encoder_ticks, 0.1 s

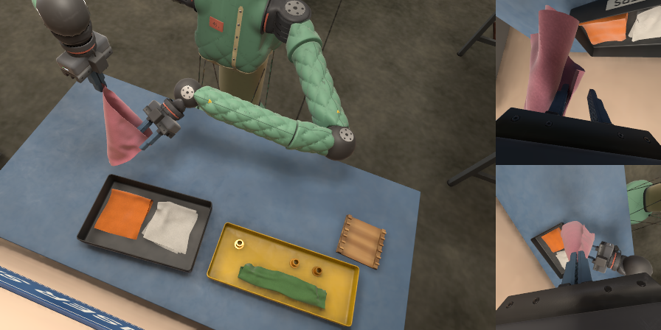R joints 135 30 -111 88 -53 94 150, 765 -103 452, 0 0 -100, -99 13 0, 2. L joints 85 38 -76 122 37 -65 63, 782 -31 253, 79 -44 -42, 48 87 -1, 36. Torso joints 543. Base. Camera 1150 373 1089, -45 -8 -89, -35 93 9
3578,2385,781,3052,1444,3122,3755,2,3021,2475,1183,3436,2471,1311,2766,36,543,0,0,2048

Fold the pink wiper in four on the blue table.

3577,2387,780,3057,1442,3117,3757,0,3010,2473,1171,3447,2429,1283,2800,36,547,0,0,2048
